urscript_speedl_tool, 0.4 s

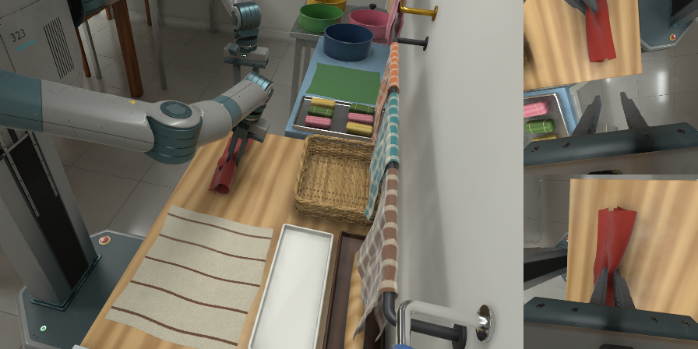R -61 775 932, -25 97 7, 94 26 -24, 13. L -29 690 1150, 1 100 -1, -97 1 25, 44. Base. Camera 1616, 2 67 75, 100 -3 0

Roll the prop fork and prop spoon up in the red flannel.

speedl(in_tool([-0.001, -0.006, -0.019, -0.04, -0.01, 0.00]), a=5) # right
rq_move(235) # right
speedl(in_tool([0.000, 0.000, 0.000, 0.00, 0.00, 0.00]), a=5) # left
rq_move(167) # left
set_base([0.000, 0.000, 0.000])
